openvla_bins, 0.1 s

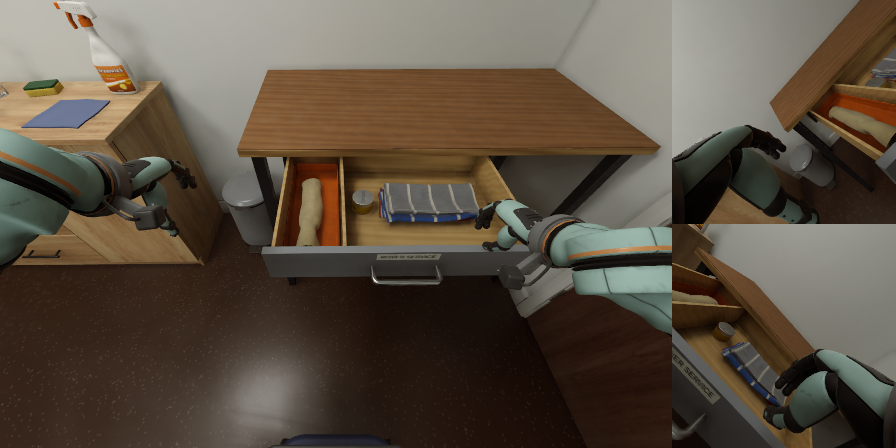R 256 18 451, -1 39 92, -3 -92 39, 23, tips 13 22 104, 18 57 105, 3 58 105. L -236 -29 400, 0 49 87, 0 87 -49, 72, tips 13 3 105, 18 -82 105, 3 -81 105. Base. Head 0 36. Camera 531, 0 -64 -77

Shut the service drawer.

131 134 134 135 127 127 62 128 130 127 128 128 128 128 129 128 128 128 128 128 128 128 230 128 128 128 128 128 128 128 128 128 128 128 128 128 128
